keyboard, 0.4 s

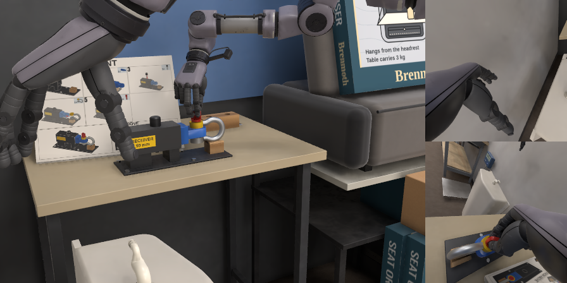R -51 289 1250, 1 100 1, -33 1 -94, 8, tips 14 33 125, 21 54 126, 5 59 126, -11 40 66, -27 38 60. L -149 143 456, 0 100 0, 100 0 -9, 96, tips 15 12 123, 26 -105 124, 5 -106 125, -16 -106 122, -40 -102 103. Base. Camera 421, -1 29 96, 100 2 0

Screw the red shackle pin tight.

R> a3 f1 s2 e45 x8 thumb 4 34 -18 index -1 -16 -9 middle 0 -17 -9 ring 0 0 -5 little 0 0 -3
